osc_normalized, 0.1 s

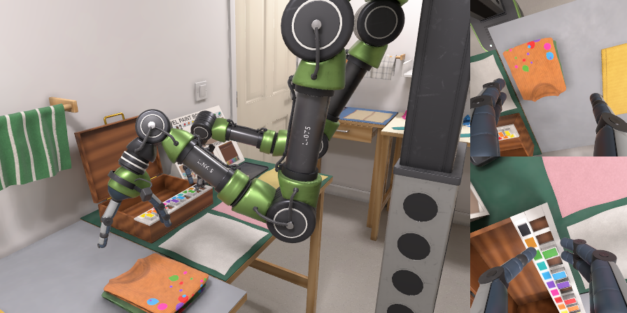R 613 -48 110, 0 0 -100, -96 27 0, 37, tips 0 -28 146, 12 27 147, -12 27 147. L 417 400 209, 0 0 -100, 34 94 0, 126, tips 0 75 145, 12 -74 147, -12 -74 147. Base. Camera -167 873 640, 52 -78 -34, -84 -54 -2

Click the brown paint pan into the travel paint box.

[-0.002, -0.061, 0.000, 0.015, 0.008, -0.109, 0.41, 0.000, 0.000, 0.000, 0.000, 0.000, 0.000, 0.000, 0.000, 0.000, 0.000, 0.000, 0.000, 0.000, 0.000, 0.000, -1.00, 0.000, 0.000, 0.000, 0.000, 0.000, 0.000, 0.000, 0.000, 0.000, 0.000, 0.000, 0.000]
